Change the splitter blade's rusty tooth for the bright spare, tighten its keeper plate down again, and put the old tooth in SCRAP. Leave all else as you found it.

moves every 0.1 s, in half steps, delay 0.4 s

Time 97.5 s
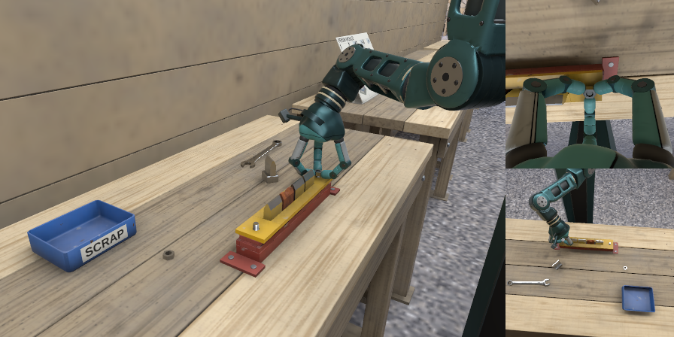C523 R540589440500600501595500531017t500483636i515508636m485508636e580525384

R498498501503540501500i494497496
R500498500502490499500m505497497
R500498500501442497500t500503499i495497498m504498499
R500500500500410500500t500502499i497498498m503499499
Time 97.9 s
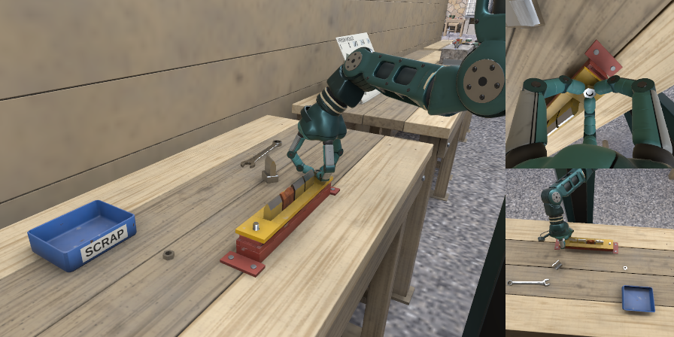C523 R540589440500600500590500456015t500483636i514508636m486508635e585524373

R500500500500396500500i497498498
R500500500500392500500t500501499i497498498
R500500500500392500500m502499499
R500500500500410500500i498499499m501499499
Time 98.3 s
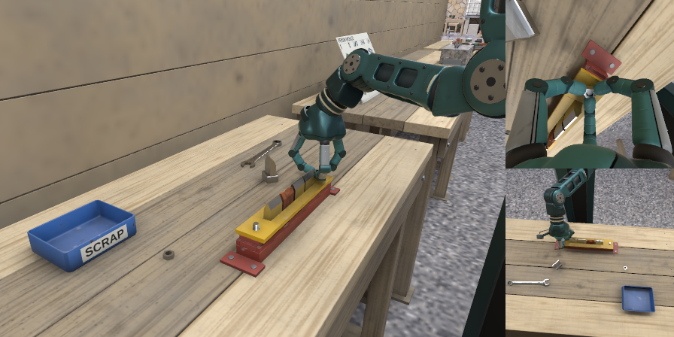C523 R540589440500600500591500458013t500485635i513508635m488507635e585524373

R500500500500448500500t500501500i499500500m501500500
R500500500499498498500t500499500i501500500m499500500
R500500500499556498500t500498500i502501500m499501500
R499500498500594500500t500497500i502501500m498501500
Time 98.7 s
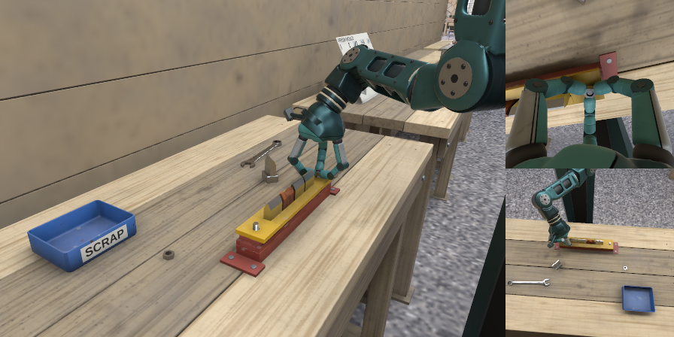C523 R540588440500600501594500533014t500485636i513508636m487507635e580525383

R499500498501606502500t500497500i503502500m498501500
R500500500501606502500t500501500i499499500m501500500
R500500500500602500500t500504499i495497498m504498498
R500500500500588500500t500506497i492496496m507496496
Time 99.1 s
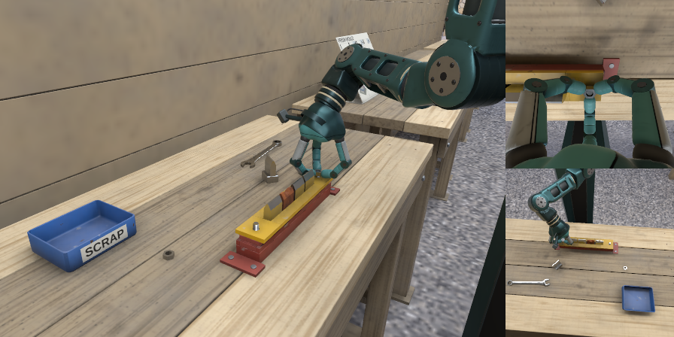C523 R540588440500600501592499538016t500484636i514508636m486508636e579525385

R500498500501556502500t500505497
R499498498501514502500t500504498i495497497m505497497
R500498500502460499500
R500500500502420499500t500502499i497498498m503498499
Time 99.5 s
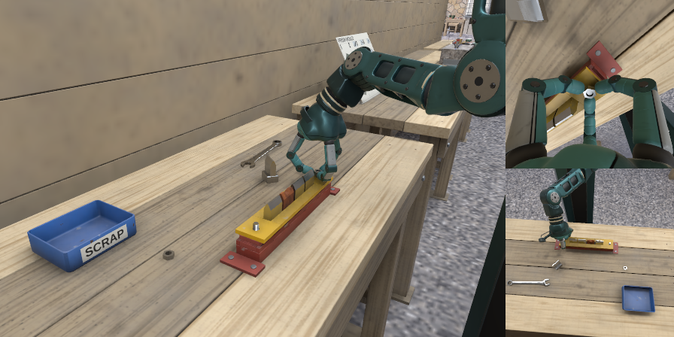C523 R540589440501600500593499463017t500483636i514508636m486508636e584524374

R500500500500400500500
R500498500500394500500
R500500500500392500500t500503499m503498498
R498500501500398500500t500502499i497498498m502499498
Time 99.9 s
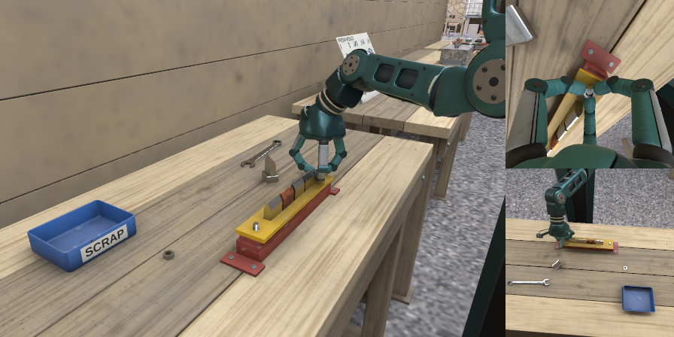C523 R540588440500600500588500452013t500485635i513507635m488507635e585524373

R497498499497430499500t500501500i499499500m501499500
R499500498497474499500t500499500i501500500m499500500
R500500500500534500500t500498500i501501500
R500500500500582500500t500497500i502501500m499501500
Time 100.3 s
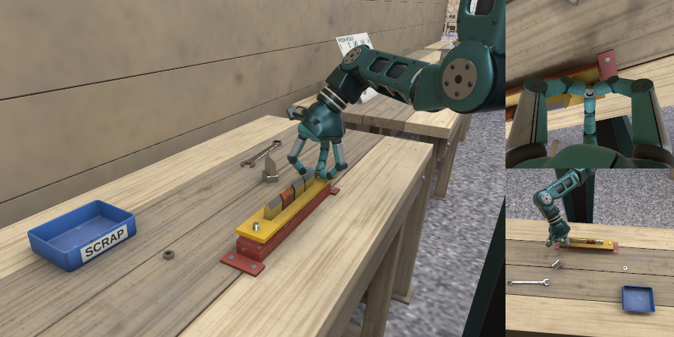C523 R540588440500600501597500525013t500485635i513508635m488507635e580525382

R499500498500604500500t500497500i502501500m498501500
R499500498500608500500t500500501i500500501m500500501
R500500500500604500500t500503500i497498499m503498499
R500500500503598501500t500505498i494496497m506497497
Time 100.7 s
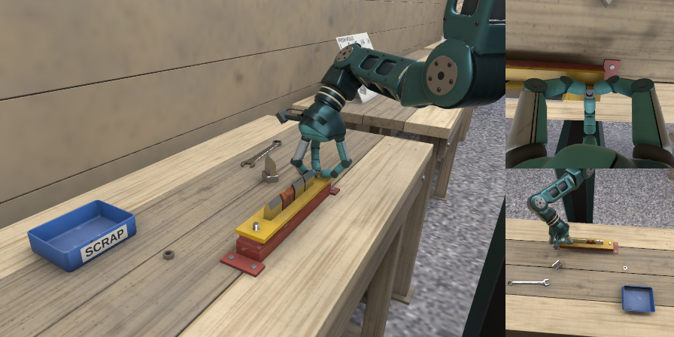C523 R540588440500600500590500545016t500484636i514508636m486508636e579525386

R500500500503570501500t500506497i493496495m507496495
R500498500503532501500
R500498500500480500500i494497497m505497497
R500498500500434500500i495497497
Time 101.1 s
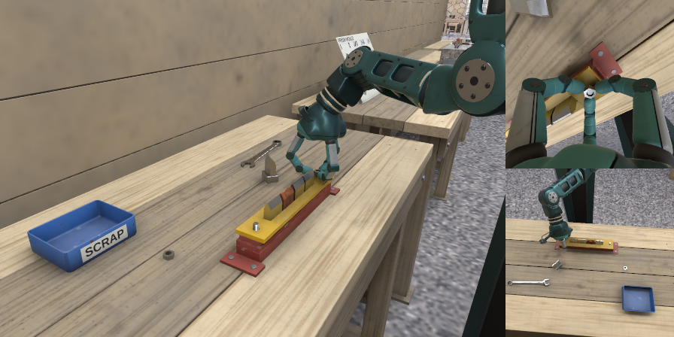C523 R540588440500600499595499470018t500483636i515509636m486508636e584524375

R500498500500406500500t500503498i496497498m504498498
R500500500500396500500m503498498
R500500500500392500500t500502499i497498499m502499499
R500498500500392500500t500501499i498499499
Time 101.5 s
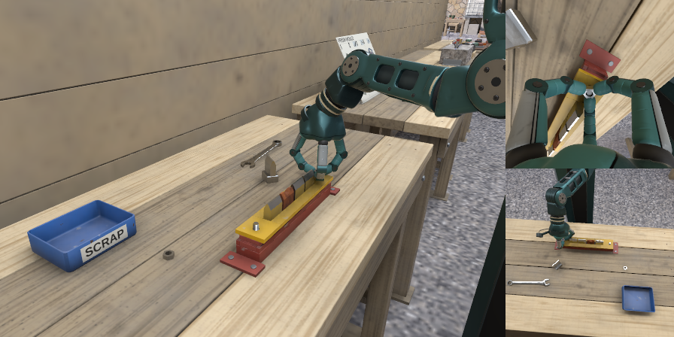C523 R540589440500600500585500448013t500485636i513507635m488507635e586524372

R498498501500416500500t500501500i499499500m501499500
R497500499500456500500t500500499i500500499m501500500
R499500498499510498500t500499500i501500500m500500499
R500500500499566498500t500498499i501501499m499501499
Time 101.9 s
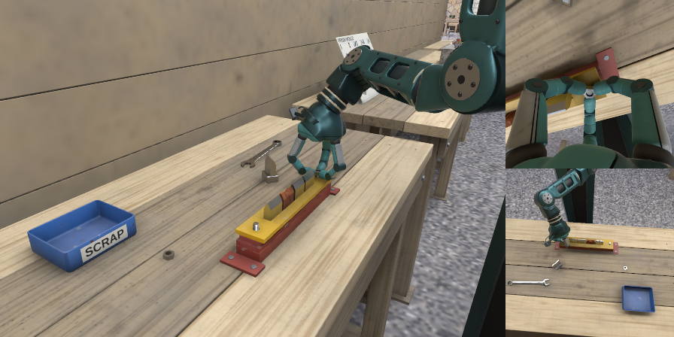C523 R540589440500600501598500518013t500485636i513508636m488507635e581525381

R500500500500598500500t500497500i502501500m498501499
R501500497501608502500t500499500i501500500m499500500
R501500497501606502500i499500500
R500500500500600500500t500503499i496498498m504498498
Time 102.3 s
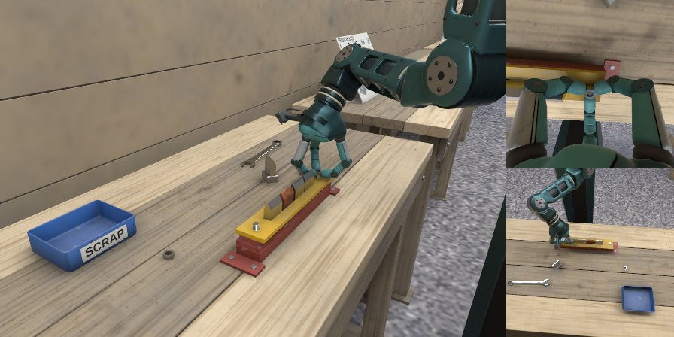C523 R540588440500600501587500549015t500484636i514508636m487508636e579525386

R498500501500582500500t500505498i494496496m506497497
R498500501503548501500t500505498i494496496m506496496
R500498500503520501500
R500498500
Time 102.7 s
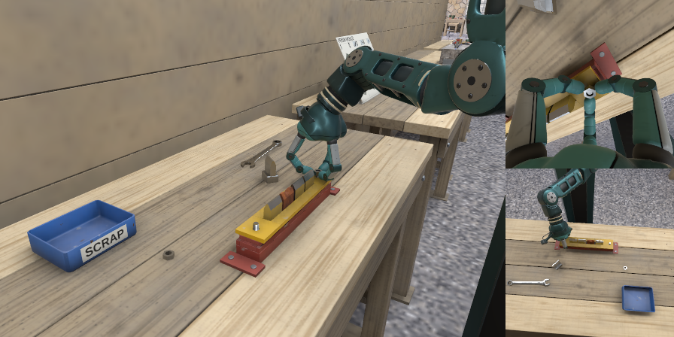C523 R540588440500600500597500477019t500482636i515509636m485509636e583524375

Rt500503498i495497497
Rt500502500i497498499m503498499
Rt500502499
hold
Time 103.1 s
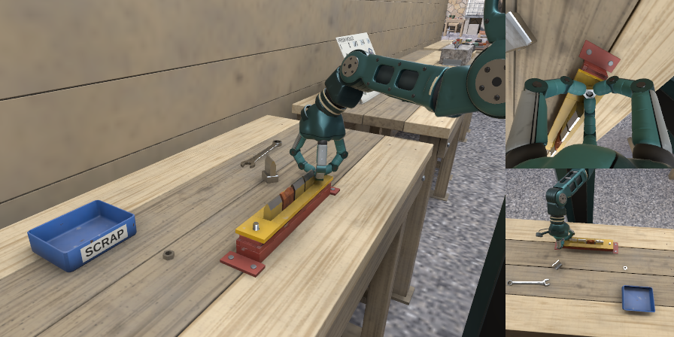C523 R540588440500600500580500441013t500485635i513507635m487507635e587524372

Ri496498498
R500500500500494500500
R500498500500478500500
R500498500500462500500
R500498500500450500500
R500498500500442500500
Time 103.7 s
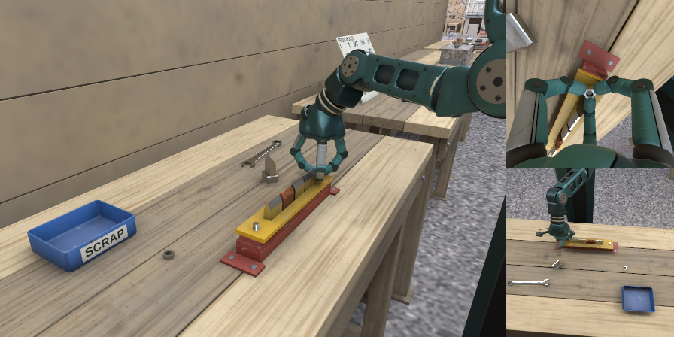C523 R540588440500600501580501441013t500485636i513508636m487507635e587524372

R500500500500440500500
R500498500500444500500i496498496m504498497
R500498500500452500500
R498498501499460498500
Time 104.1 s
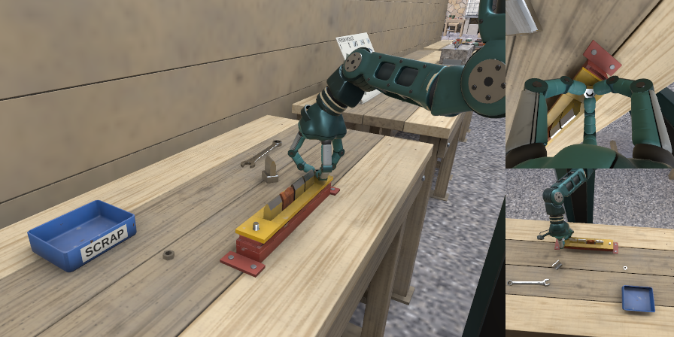C523 R540588440500600501592500462013t500485636i513507636m487507636e585524373

R500496500499462498500t500503498i495497497m505498497
R500498500500462500500
R500500500500462500500i496498498m504498498
R498498501500466500500t500502499m503499498
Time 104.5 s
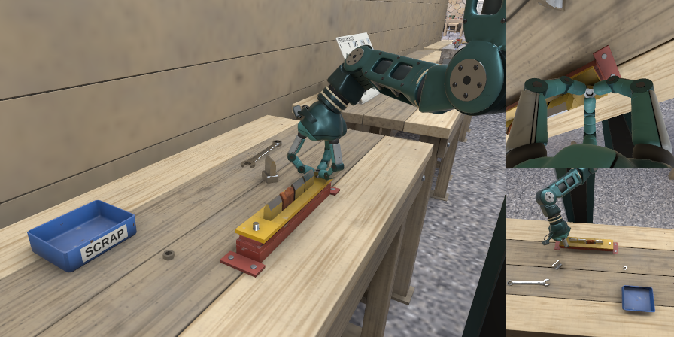C523 R540588440500600501600500502013t500485636i513508635m487507635e582525378

R500496500499470498500
R500494500499474498500
R500492500500480500500i497499498
R499492498500488500500
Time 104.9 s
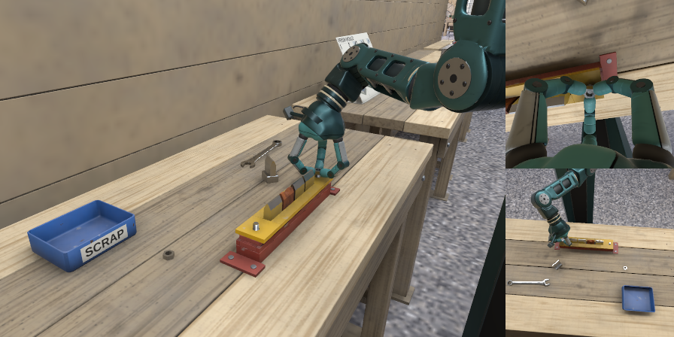C523 R540588440500600501596500530013t500485635i513507635m488507635e580525383

R500488500
R500484500
R500476500
R490472498
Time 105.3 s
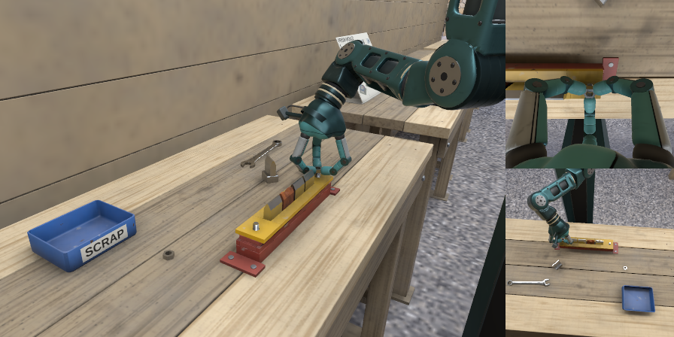C523 R540587440500600501588500547013t500485635i513507635m487507635e579525386

R471474497
R448482495
R427492495
R418508493498500501500
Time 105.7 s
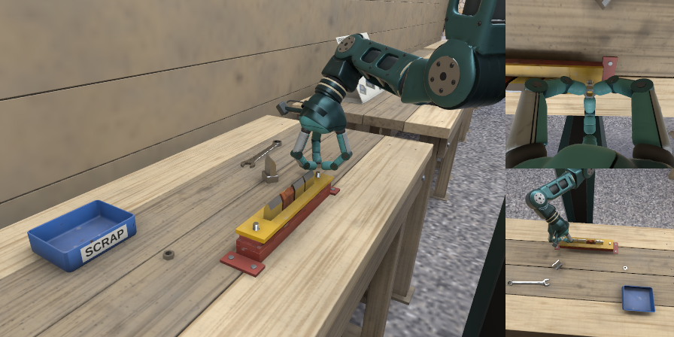C523 R540583440500600501587500549013t500485635i513508635m487507635e579525386

R413524493
R419538492t500503498i495498497m505498497
R431546493i495498497m505498497
R443546494t500504498i494497497m506498497
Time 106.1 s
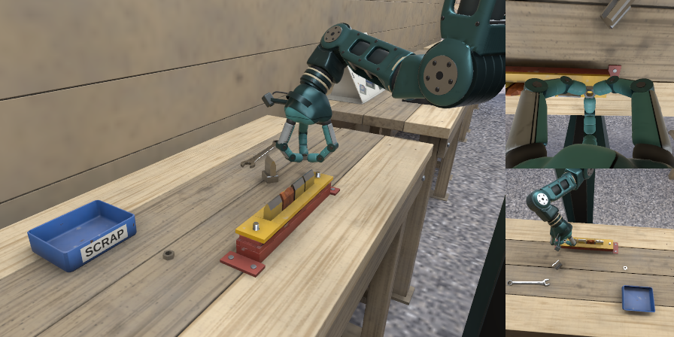C523 R530579439500600501587499549013t500485635i513508635m487507635e577525389

R451542496i495498497m505498497
R461538498i495498497m505498497
R472536499i495498497m505498497
R486528498i495498497m505498497
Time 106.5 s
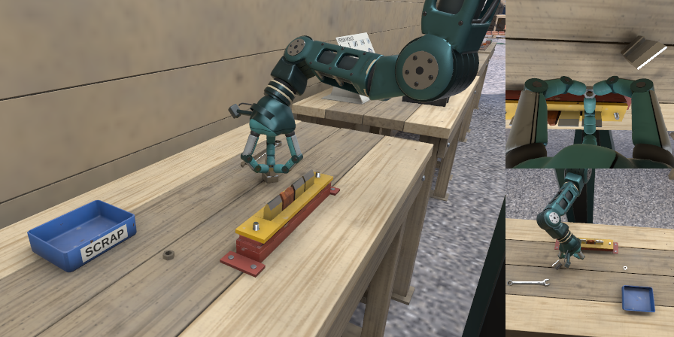C523 R513586437500600500587499549013t500485635i513507635m488507635e570524395

R495514498
hold
hold
hold
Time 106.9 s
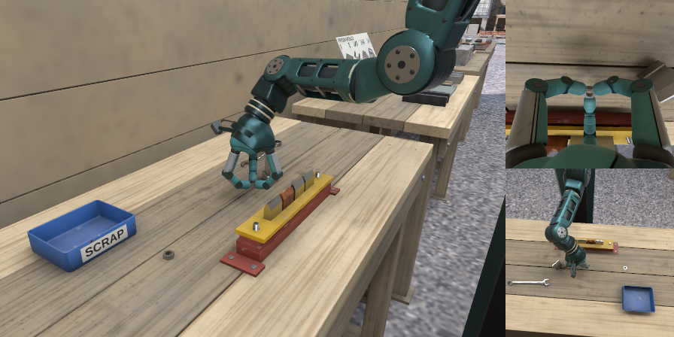C523 R504595437500600500587500549013t500485635i513507635m488507635e565522399

R501510502
R501520502
R500522500
R500518500t500503498i496498498m504499498
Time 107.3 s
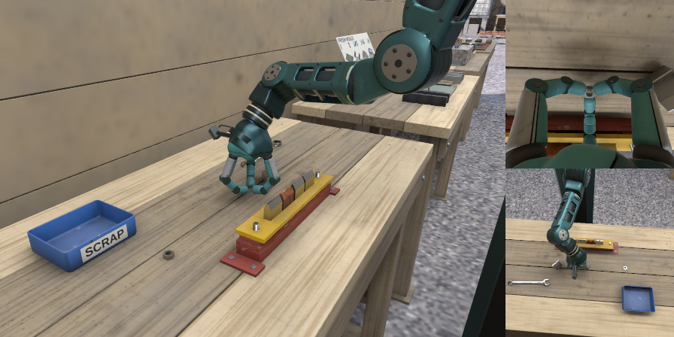C523 R504597436500600500587500549013t500485635i513507635m488507635e564522400

Rt500501499i499499499m501499499
R500502500t500499500i501500500m499500500
Rt500499500i501501500
Rt500498500i502501500m498501500
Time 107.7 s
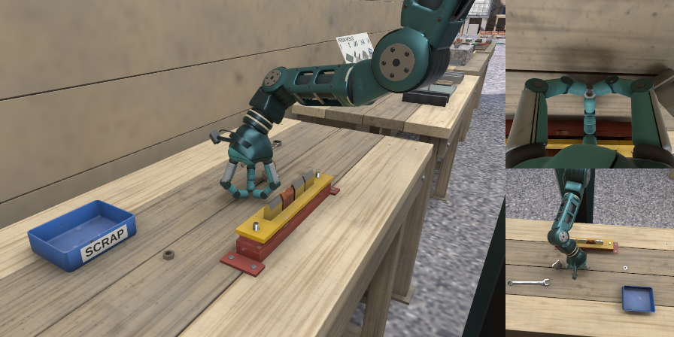C523 R504600437500600500587500549013t500485635i513507635m488507635e564522401

Rt500497500m498501500
Rt500494500i505503500m495503500
hold
Rm496502501
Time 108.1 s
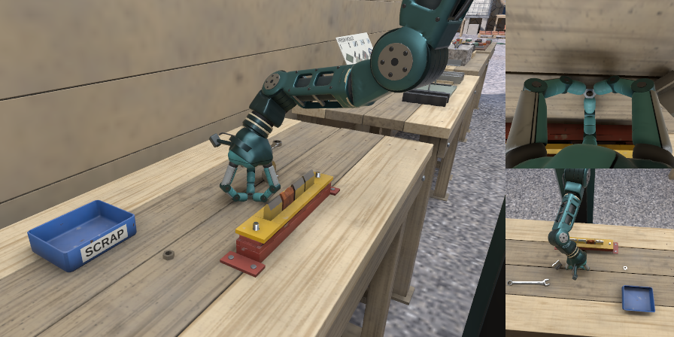C523 R504601437500600500587500549015t500484636i514508636m487508635e563522401

Rt500499501i502501501
hold
hold
R502482499t500494500i505503500m495503500
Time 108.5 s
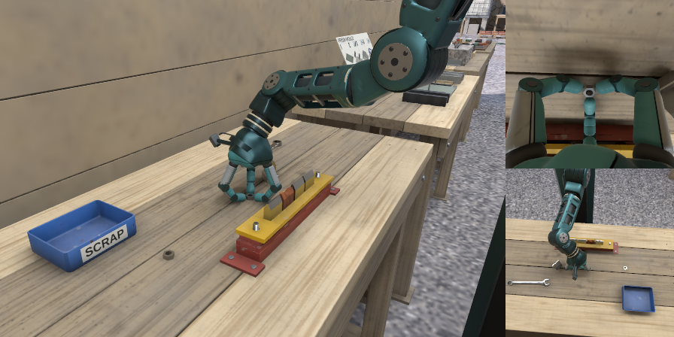C523 R504601437500600500587500549025t500478636i518510636m483510635e563522401

R504462495t500487501i509505501m490506502
R511448487499500498500t500486506i513508509m486508509
R519440476t500486515i515509516m486508515
R522430468500502500500t500486514i515508513m488507512
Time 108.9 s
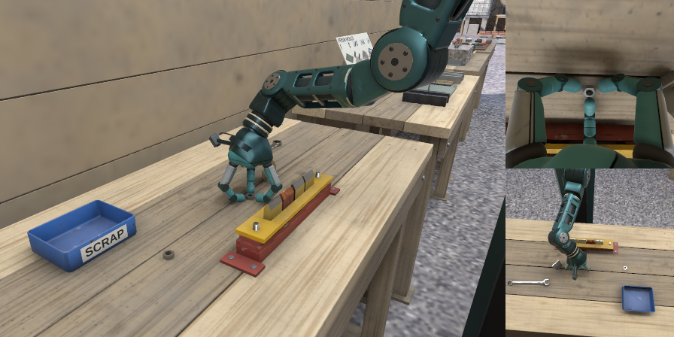C523 R504601437500600500587500549029t500477637i520511637m481511636e563522401

R526428464t500484508i515509507m485509507
R530434462t500487502i511506502m488507503
R532446461499502498500
R531466459t500495500
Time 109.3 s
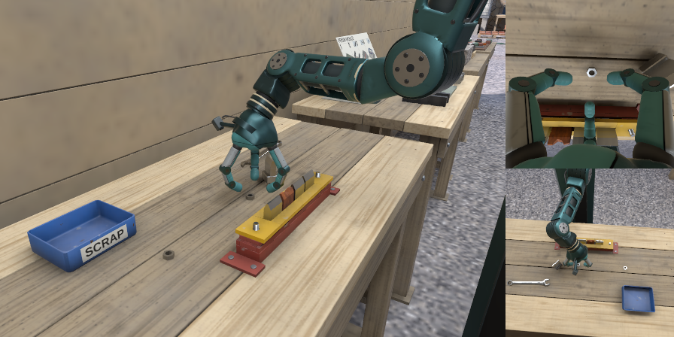C523 R506589433500600500587500549065t500460648i536521649m465520648e567523397

R531484459499502498500
R530496462
R525500467500502500500
R520502474
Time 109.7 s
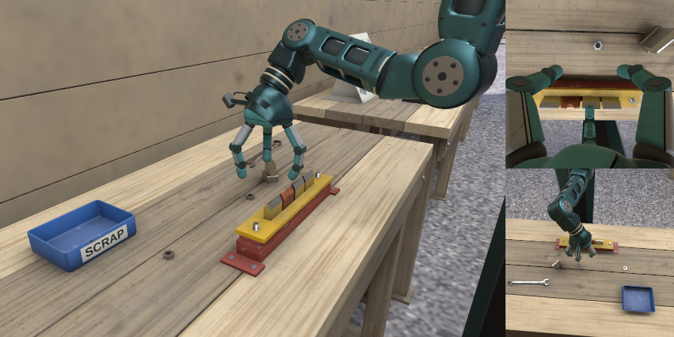C523 R513576425500600501588500548094t500445652i548528653m452528653e575525389

R515502481
hold
R502500499
hold
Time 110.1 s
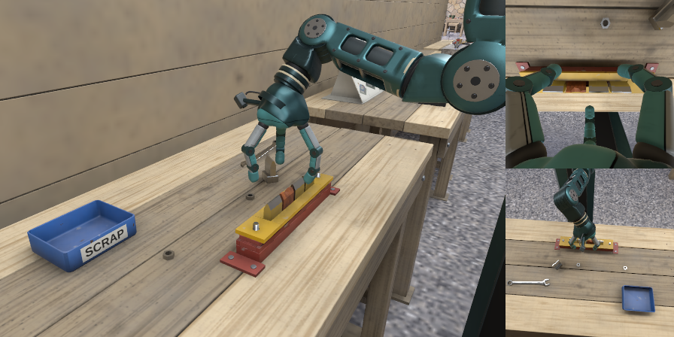C523 R519575417500600501588500547096t500443653i549528653m451528653e582525382

R500500500
hold
hold
R500516500498502501500
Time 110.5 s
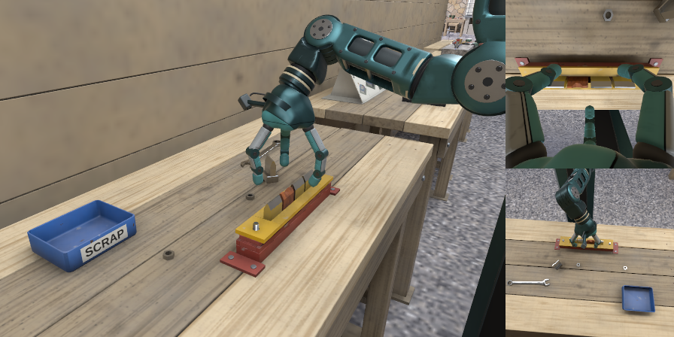C523 R520575416500600501589500547096t500443653i549528653m451528653e585525380

R501532497
R501542497
R501544497
R500538500
R500532500
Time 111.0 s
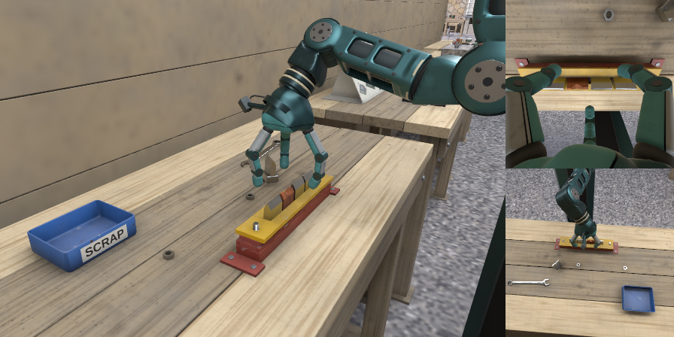C523 R520577416500600500589500546096t500443653i549528653m451528653e585525380

R500522500
R500516500
R500508500
hold
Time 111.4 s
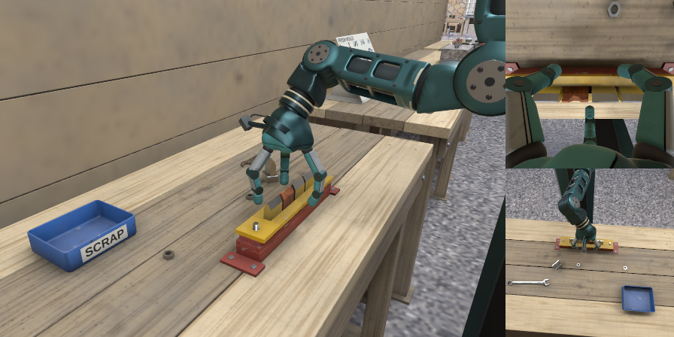C523 R520586415500600500589500546096t500443653i549528653m451528653e585525379

hold
Rt500506500i495497500m504497500
Rt500511500i491495500m509495500
Rt500512500i490494499m510494499
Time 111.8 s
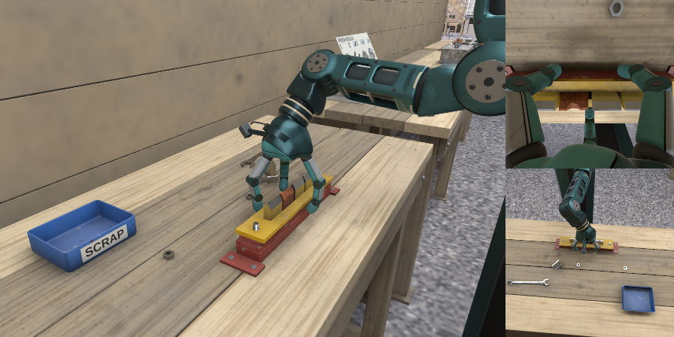C523 R520589415500600500589500546096t500443653i549528653m451528653e585525380

Rt500512494i490494494m510494495
Rt500501500i498499500m502499500
Rt500505500i492496500m510494499
Rt500511500i484491499m521488497
R500500500t500517496i478487494m527485493
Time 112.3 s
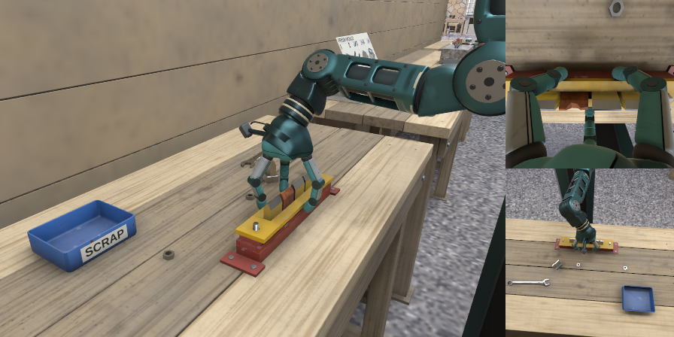C523 R520589415500600500589500546077t500454652i540523652m459524652e585525380

hold
Rt500516496i478488493m531482490
Ri480489493m529483491
Ri480490493
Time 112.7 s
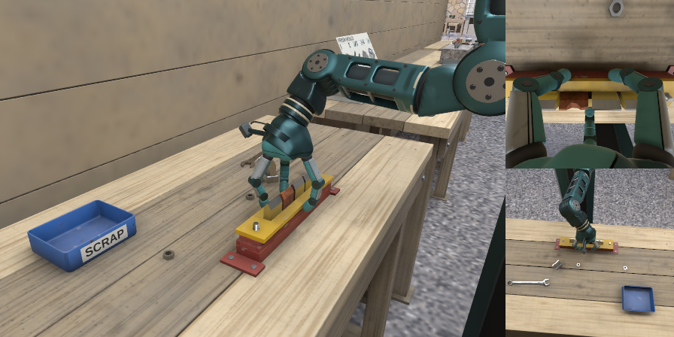C523 R520589415500600500589500546069t500459652i535520652m459524652e585525380

Ri481489493
Rt500513496
hold
hold
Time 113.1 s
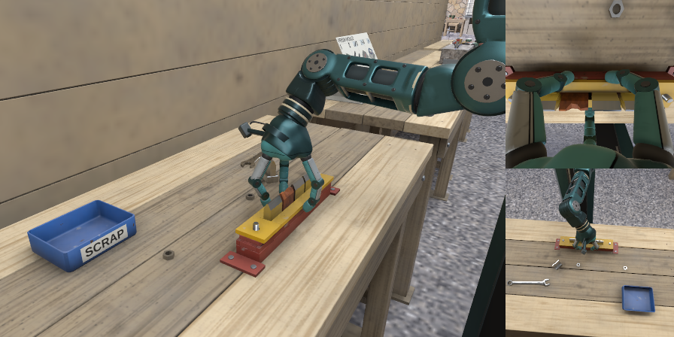C523 R520589415500600500589500546064t500464651i531518651m458524652e585525380

R502496499
R502492499
R502486499
R504478498
R504470498
R504464498
R503458496
